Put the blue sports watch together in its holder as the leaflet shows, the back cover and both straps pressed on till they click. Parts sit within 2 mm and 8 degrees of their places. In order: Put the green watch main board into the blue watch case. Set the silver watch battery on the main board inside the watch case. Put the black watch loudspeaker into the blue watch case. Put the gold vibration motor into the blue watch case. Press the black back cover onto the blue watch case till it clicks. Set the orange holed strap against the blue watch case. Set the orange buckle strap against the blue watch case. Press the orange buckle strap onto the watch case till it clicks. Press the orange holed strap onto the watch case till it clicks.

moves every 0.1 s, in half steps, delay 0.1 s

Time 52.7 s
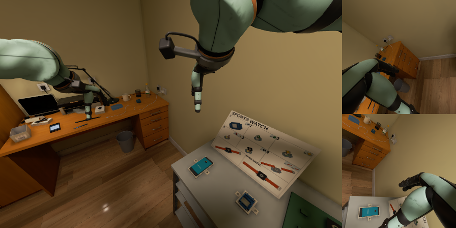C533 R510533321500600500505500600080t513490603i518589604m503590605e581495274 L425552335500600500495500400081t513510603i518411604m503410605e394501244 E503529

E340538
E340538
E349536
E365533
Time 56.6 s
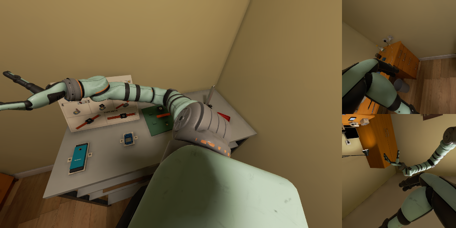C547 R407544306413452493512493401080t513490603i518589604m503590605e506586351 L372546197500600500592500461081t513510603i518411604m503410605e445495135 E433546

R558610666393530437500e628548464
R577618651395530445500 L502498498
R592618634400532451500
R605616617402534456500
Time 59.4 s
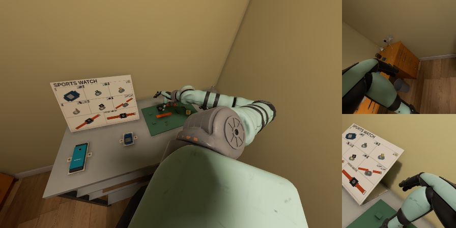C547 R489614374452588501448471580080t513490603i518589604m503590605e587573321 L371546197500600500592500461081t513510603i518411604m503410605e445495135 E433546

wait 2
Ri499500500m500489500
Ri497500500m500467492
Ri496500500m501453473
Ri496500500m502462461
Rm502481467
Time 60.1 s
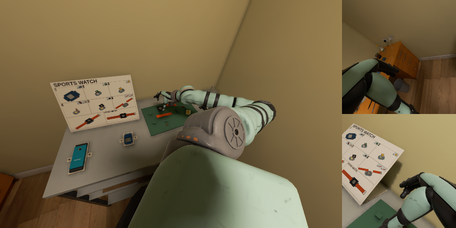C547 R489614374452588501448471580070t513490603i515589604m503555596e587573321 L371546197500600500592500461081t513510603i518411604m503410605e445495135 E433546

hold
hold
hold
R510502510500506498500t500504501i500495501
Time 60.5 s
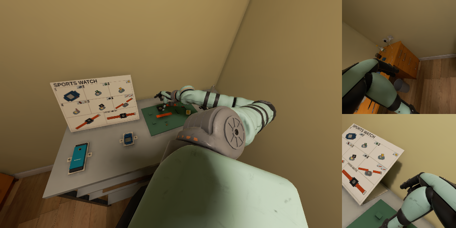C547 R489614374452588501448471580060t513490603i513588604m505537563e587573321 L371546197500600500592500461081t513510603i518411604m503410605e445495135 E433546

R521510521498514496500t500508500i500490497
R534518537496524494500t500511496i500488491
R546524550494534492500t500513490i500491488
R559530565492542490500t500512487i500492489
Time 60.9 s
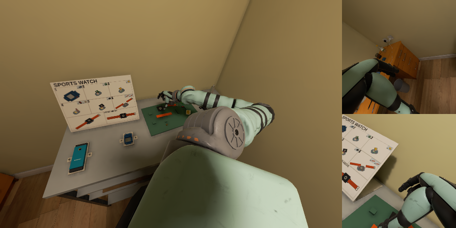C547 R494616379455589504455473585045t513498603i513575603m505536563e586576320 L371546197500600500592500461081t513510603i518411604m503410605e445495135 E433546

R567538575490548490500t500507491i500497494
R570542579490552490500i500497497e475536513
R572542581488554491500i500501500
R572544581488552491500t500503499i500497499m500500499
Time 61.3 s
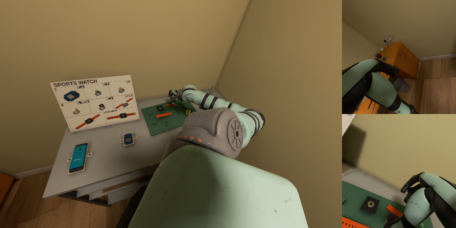C547 R507625396464593511486483597030t513509592i513569592m505536563e582583320 L371546197500600500592500461081t513510603i518411604m503410605e445495135 E433546

R570546579488552493500t500501499i500499500
R570550577488550495500t500501500i500498499
R565554575488548495500i500500501
R559558565488544497500i500500501
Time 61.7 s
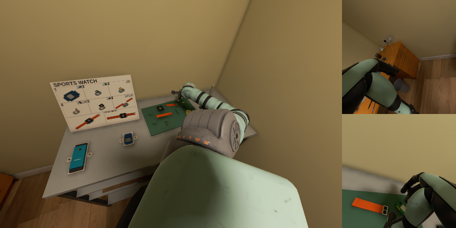C547 R522636414474596513523493597028t513511591i513567591m505537562e574590326 L371546197500600500592500461081t513510603i518411604m503410605e445495135 E433546

R549558554490536498500i500501500
R534552537494524498500i500500499
R519544519498514498500
R510530508500508498500
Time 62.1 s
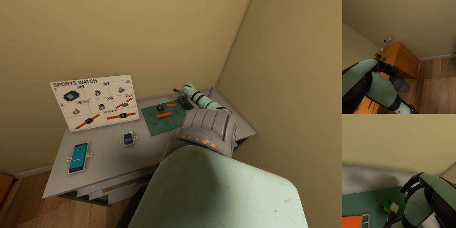C547 R532649426478597512547500588028t513511591i513567591m505536562e562594333 L371546197500600500592500461081t513510603i518411604m503410605e445495135 E433546

R504516502
R502506500
hold
hold
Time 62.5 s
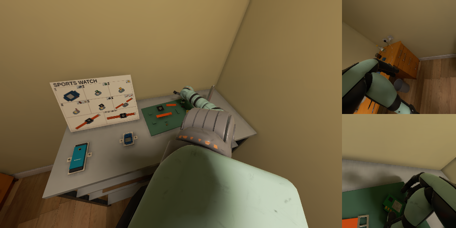C547 R534655428479597512550500586028t513511591i513567591m505536562e558596335 L371546197500600500592500461081t513510603i518411604m503410605e445495135 E433546

hold
R500506498t501506499i501495500
R500516496
R500516498i500495500
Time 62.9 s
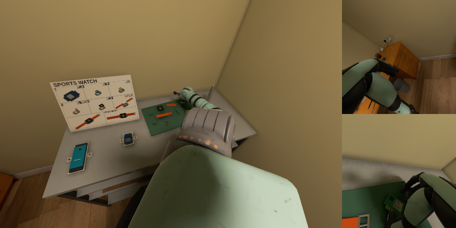C547 R534656428479597512550500586024t514514591i514565591m505536562e558597335 L371546197500600500592500461081t513510603i518411604m503410605e445495135 E433546

R502510498t500502500i500495500
hold
Rt500499500i501496500
Rt499496500i500496500
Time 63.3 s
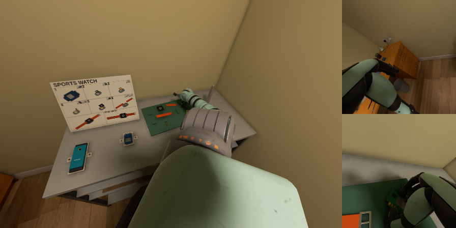C547 R534659428479597512550500586018t514517590i514559591m505536562e557598334 L371546197500600500592500461081t513510603i518411604m503410605e445495135 E433546

Rt499499500i500499500
Rt500503499i500498499m500500499
Rt500503500i500500499m500500497
Rt500503500i500498500
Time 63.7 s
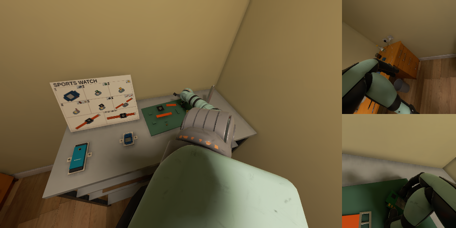C547 R534659428479597512550500586018t514516590i514558591m505537561e557598334 L371546197500600500592500461081t513510603i518411604m503410605e445495135 E433546

Rm500500497
R500496498i501496499m500500497
R500494500t500502499i501495499
R500490500m500500498
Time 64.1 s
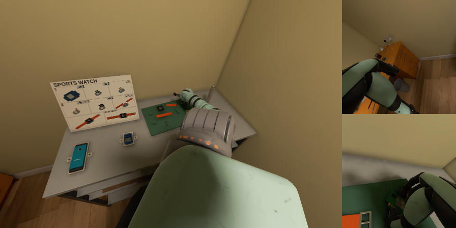C547 R534658428479597512550500586017t514517591i514558592m506537557e557598334 L371546197500600500592500461081t513510603i518411604m503410605e445495135 E433546

R500486498t500503499m500500498
R498478494500496502500
R494470492500490502500m500501498
R485464485500480500500i501495498e530478495
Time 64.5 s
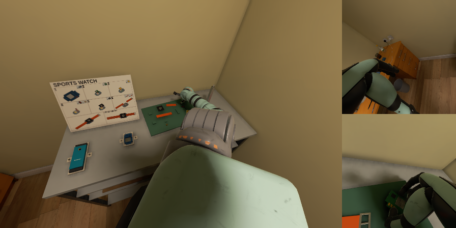C547 R533655427478597512548500587017t514518591i514558592m506537555e559597334 L371546197500600500592500461081t513510603i518411604m503410605e445495135 E433546

R477464475500470500500e538472490
R466468465500456502500t500503498i501494497m500500499
R458472460500446502500t500504498
R456474458500442502500t500505498i501493497
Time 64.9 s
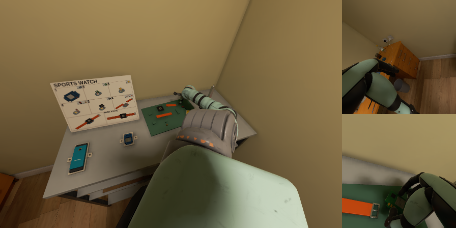C547 R527649421476597506524500597017t514518591i515558592m506538554e566592332 L371546197500600500592500461081t513510603i518411604m503410605e444495135 E433546

R454478456500442502500
R454482456500442504500
R452484456498440504500
R452486458498440502500
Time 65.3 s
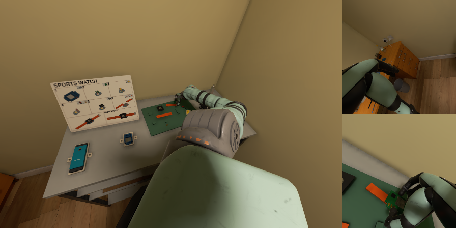C547 R517645411475597495480500598017t514518591i515558592m506537553e573584332 L371546197500600500592500461081t513510603i518411604m503410605e444495135 E433546

R452486458500442502500
R452488458498442502500e492506504
R452490456498440502500
R452490456498440502500
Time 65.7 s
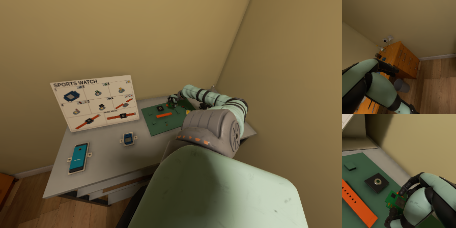C547 R507643401479596484440501580017t514518591i515558592m506537553e573581334 L371546197500600500592500461081t513510603i518411604m503410605e445495135 E433546

R452488458498442502500
R452490458498442502500
R450492456498442502500
R450492456498442502500
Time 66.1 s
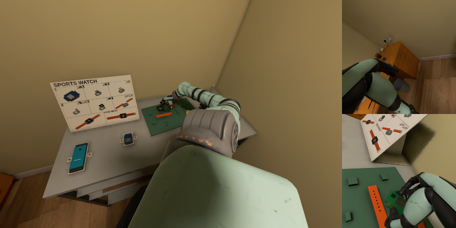C547 R497642391487596475412500547017t514518591i515558592m506537553e568584336 L371546197500600500592500461081t513510603i518411604m503410605e445495135 E433546

R452492456498440502500
R452492456498440500500
R450492456498442500500
R450494456496444500500
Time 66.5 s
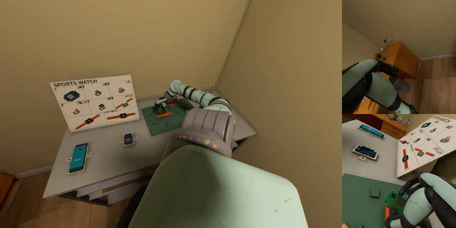C547 R488641381499596471400500504017t514518591i515558592m506537553e559586341 L371546197500600500592500461081t513510603i518411604m503410605e445495135 E433546

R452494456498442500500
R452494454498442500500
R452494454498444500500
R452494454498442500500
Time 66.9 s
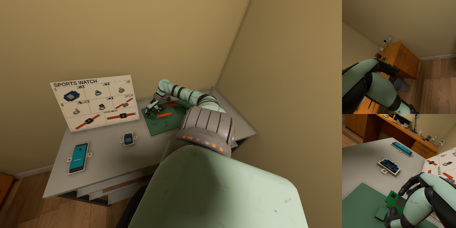C547 R478641371512595472408500461017t514518591i515558592m506537553e547587347 L371546197500600500592500461081t513510603i518411604m503410605e445495135 E433546

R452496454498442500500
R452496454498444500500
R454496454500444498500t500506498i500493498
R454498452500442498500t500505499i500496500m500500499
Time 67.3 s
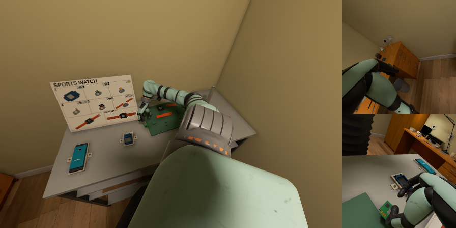C547 R468641361523595479433500426010t514522590i516552589m506537553e532588350 L372546197500600500592500461081t513510603i518411604m503410605e445495135 E433546

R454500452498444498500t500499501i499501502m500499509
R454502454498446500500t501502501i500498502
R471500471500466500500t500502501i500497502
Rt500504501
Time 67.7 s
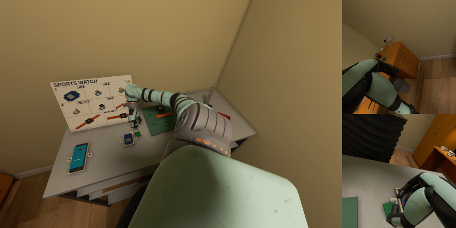C547 R458642352531595489468500405006t514525590i515550591m506536561e516590351 L372546197500600500592500461081t513510603i518411604m503410605e445495135 E433546

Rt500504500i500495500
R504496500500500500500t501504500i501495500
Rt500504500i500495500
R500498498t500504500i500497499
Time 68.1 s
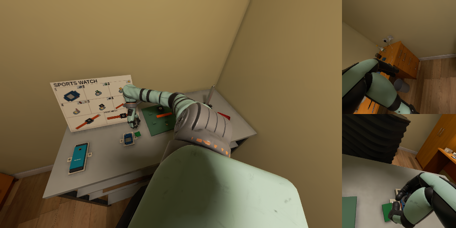C547 R458642352532594490470500404000t515529591i516544592m506536562e514590351 L372546197500600500592500461081t513510603i518411604m503410605e445495135 E433546

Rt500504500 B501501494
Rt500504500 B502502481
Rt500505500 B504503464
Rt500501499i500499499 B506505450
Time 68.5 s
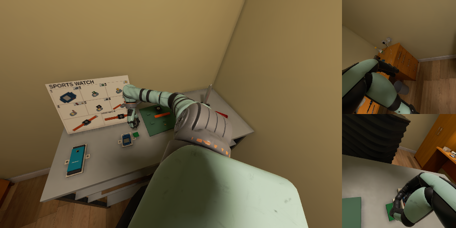C547 R458642352532594490470500405000t515533591i516543592m506536562e512590351 L372546197500600500592500461081t513510603i518411604m503410605e447495134 E433546

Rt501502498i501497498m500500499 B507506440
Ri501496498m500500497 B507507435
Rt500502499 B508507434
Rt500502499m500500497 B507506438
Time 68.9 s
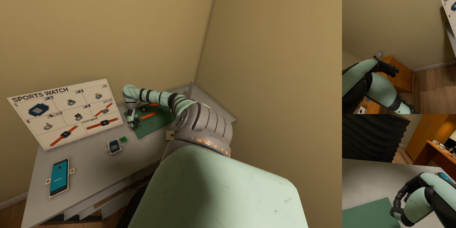C547 R458642352532594490470500405000t515533590i516542591m506536560e511590351 L372546197500600500592500461081t513510603i518411604m503410605e448495134 E433546

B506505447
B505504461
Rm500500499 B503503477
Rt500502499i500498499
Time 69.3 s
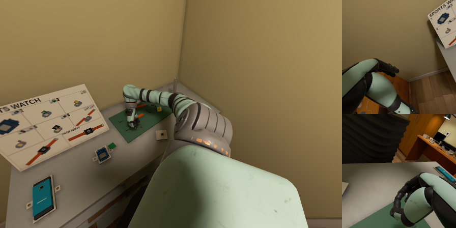C547 R458642352532594490470500405000t515533590i516542591m506536558e513590351 L372546197500600500592500461081t513510603i518411604m503410605e446495134 E433546

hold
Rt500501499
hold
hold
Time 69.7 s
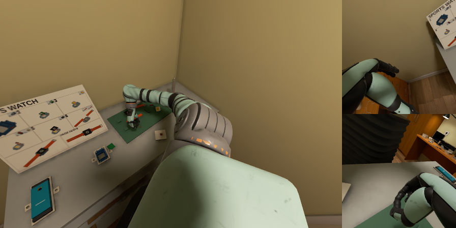C547 R458642352532594490470500405000t514533590i516542591m506536557e514590351 L372546197500600500592500461081t513510603i518411604m503410605e445495135 E433546

R496498496500508500500i500499499
R490496492500516500500t500497500i500504500m500500501
R483494489500526502500t499486502i498516502m500500502
R479496485502536502500t498479502i497525501m500501503
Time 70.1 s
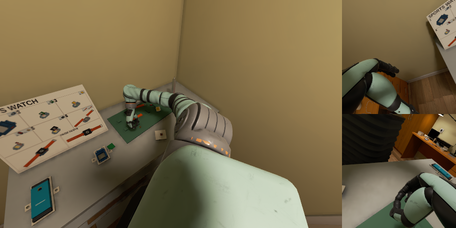C547 R456642350531594488462500407000t514531590i516545591m506536558e514590350 L372546197500600500592500461081t513510603i518411604m503410605e445495135 E433546

R471496481502544502500t498481501i497523500m500500504
R467498479502552502500t499487500
R465498478502556504500t500494499i499505499
R465496478502556504500
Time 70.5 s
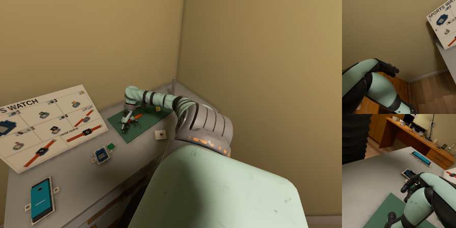C547 R449642346524595479432501426030t512510592i513570592m506536562e519593349 L372546197500600500592500461081t513510603i518411604m503410605e445495135 E433546

R465498476502556502500
R465498476502556502500e525526479
R465498476502556504500
R465500476502556504500
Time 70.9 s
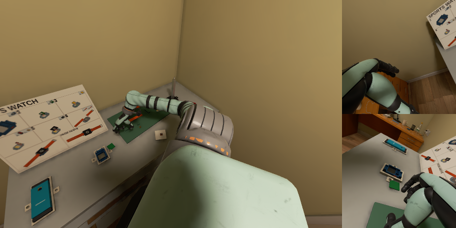C547 R441642341512596473408501461032t513509591i513570592m506536562e526598346 L372546197500600500592500461081t513510603i518411604m503410605e445495135 E433546

R465502476502556502500
R465502476502556500500
R465504476504556500500e497534470
R465506476504556502500e488544460
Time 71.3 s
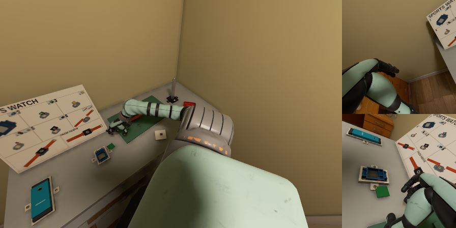C547 R433643335500596472400501503032t513509591i513570592m506536562e529602342 L372546197500600500592500461081t513510603i518411604m503410605e445495135 E433546

R465508476504556500500e478548453
R465512476504554500500
R467518477504552500500
R471526479502546500500
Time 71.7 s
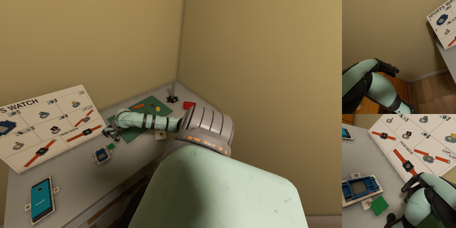C547 R425646330489597477410500543032t513509591i513570592m506536562e525612332 L372546197500600500592500461081t513510603i518411604m503410605e445495135 E433546

R477532483502534498500
R485536489502524498500
R494530494502514500500
R500520498502506500500
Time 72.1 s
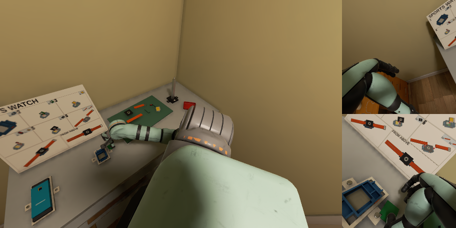C547 R420653327485597480422501563032t513509591i513570592m506536562e519620320 L372546197500600500592500461081t513510603i518411604m503410605e445495135 E433546

R502508500
R502502500
hold
hold
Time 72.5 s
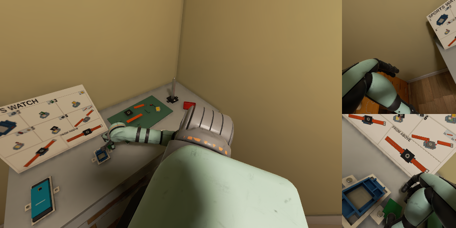C547 R420655327485597481423500564032t513509591i513570592m506536562e519620318 L372546197500600500592500461081t513510603i518411604m503410605e445495135 E433546

hold
hold
hold
R504496502
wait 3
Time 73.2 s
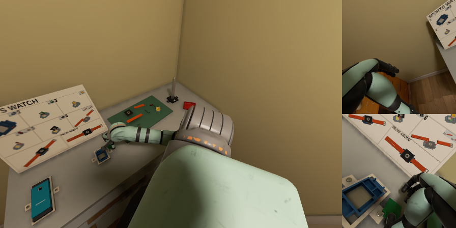C547 R420655327485597481423500564032t513509591i513570592m506536562e519620319 L372546197500600500592500461081t513510603i518411604m503410605e445495135 E433546

R504504500
R508508500500502500500
R508508500
R506508498
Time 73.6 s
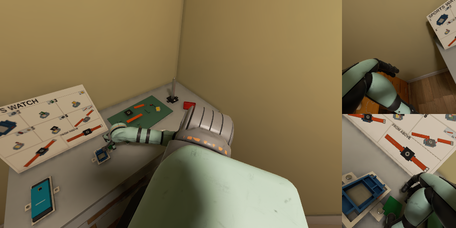C547 R421657327485597482424500565032t513509591i513570592m506536562e520621318 L372546197500600500592500461081t513510603i518411604m503410605e445495135 E433546

R504508500
R502508502
R500506502
R500504502
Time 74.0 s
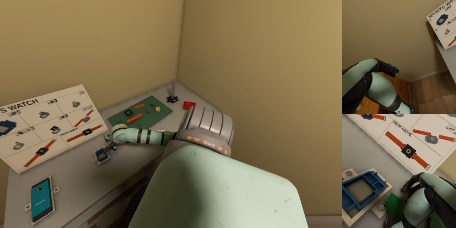C547 R421659327485597482424500565032t513509591i513570592m506536562e520621318 L372546197500600500592500461081t513510603i518411604m503410605e445495135 E433546

R498500504
R496498506
R496498508
R494498508
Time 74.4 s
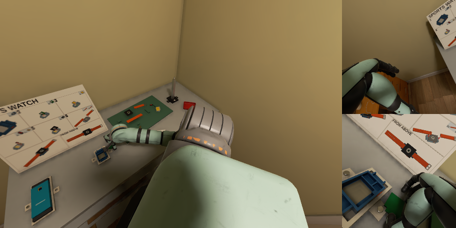C547 R420660328485597481424500565032t513509591i513570592m506536562e519621318 L372546197500600500592500461081t513510603i518411604m503410605e445495135 E433546

R494498508
R494498508
R494500508
R496500508
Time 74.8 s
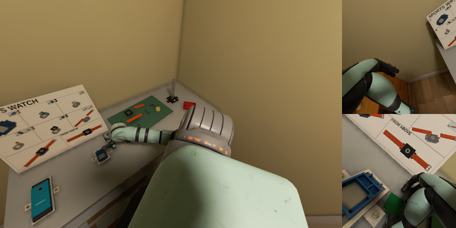C547 R418660330485597481424500565032t513509591i513570592m506536562e518620319 L372546197500600500592500461081t513510603i518411604m503410605e445495135 E433546

hold
R500496502
R502496498
R506494496
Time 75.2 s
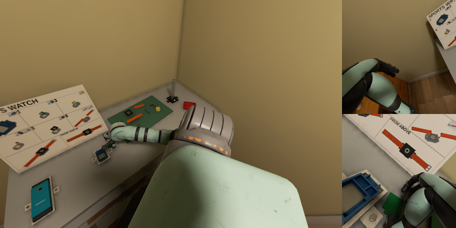C547 R418660331485597482424500565032t513509591i513570592m506536562e517620320 L372546197500600500592500461081t513510603i518411604m503410605e445495135 E433546

R508490494
R508488494
R506492496
hold
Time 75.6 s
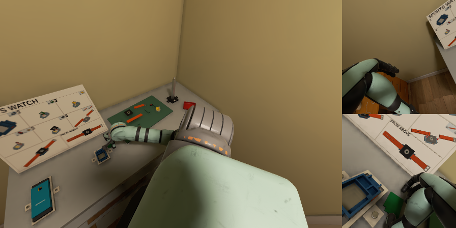C547 R419659330485597482424500565032t513509591i513570592m506536562e518620319 L372546197500600500592500461081t513510603i518411604m503410605e445495135 E433546

hold
R502502500500494500500t500503499i500497500
R502506498500490500500t501505499i501495500
R500506498t500504499
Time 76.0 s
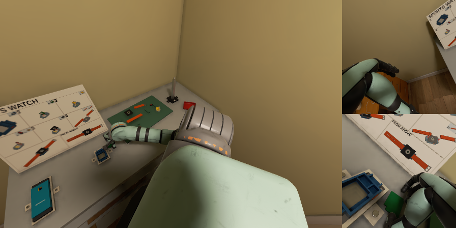C547 R419659330485597481422500563029t513510591i513568592m506536562e518620320 L372546197500600500592500461081t513510603i518411604m503410605e445495135 E433546

R500506498500498500500t501505500i501495500
R502504498t500504500i500495500
Ri500495500
Rt500502500i500495500
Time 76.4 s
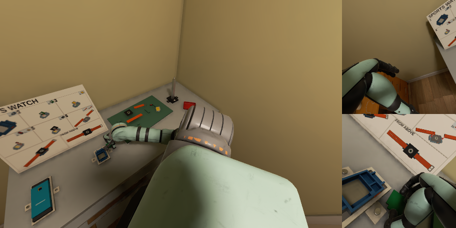C547 R419661330486597481421500561021t513515591i514562592m506536562e518620320 L372546197500600500592500461081t513510603i518411604m503410605e445495135 E433546

Rt500499500i500499500
Rt500502499i501497498m500500498
Rm500500497
Rt500504499i501495499
Rt500504499m500500497
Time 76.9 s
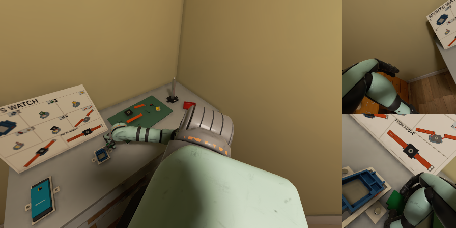C547 R419661330486597481421500561021t514515591i514562591m506536561e518620320 L372546197500600500592500461081t513510603i518411604m503410605e445495135 E433546

R502496500t500505499i501493499
R502494500m500500497
R500490500
R500486500t500503499i500496499m500500497
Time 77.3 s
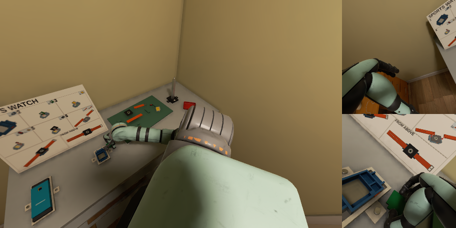C547 R419660330486597481421500561021t514515591i514561592m506537557e518620320 L372546197500600500592500461081t513510603i518411604m503410605e445495135 E433546

R502482500t500502499m500501498
R502478498m500501499
R502476498m500500501
R502476500
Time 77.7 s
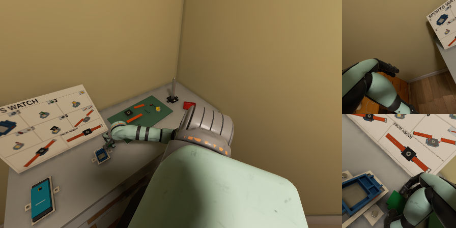C547 R419657329486597481421500561021t514515591i514561592m506537555e518619321 L372546197500600500592500461081t513510603i518411604m503410605e445495135 E433546

R502484500
hold
hold
R500482500498500500500
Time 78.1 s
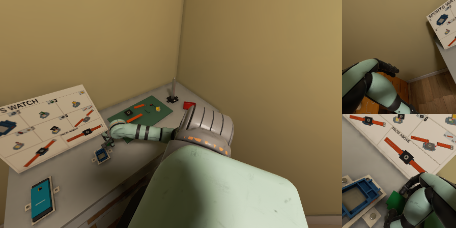C547 R419654329486597481421500561021t514515591i514561592m506537556e518619321 L372546197500600500592500461081t513510603i518411604m503410605e445495135 E433546

R498466498494502500500
R494454490484504501500
R489446484474508499500
R485446481464512500500e468492507
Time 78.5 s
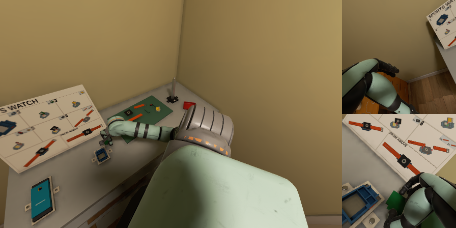C547 R418648328485596475422504562021t514515591i514561592m506537556e516619322 L372546197500600500592500461081t513510603i518411604m503410605e445495135 E433546

R481448479458514500500
R481456479456516498500
R481462477456516498500
R481466475456514500500
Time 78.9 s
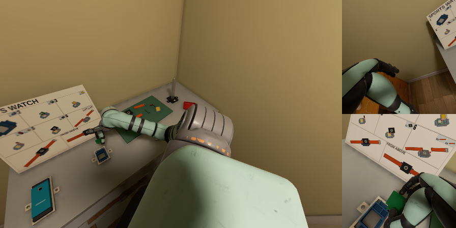C547 R414638323483585450429525566021t514515591i514561592m506537556e509617323 L372546197500600500592500461081t513510603i518411604m503410605e445495135 E433546

R483468477456514500500
R483470477456516498500
R483472475456516498500
R483474475456514500500
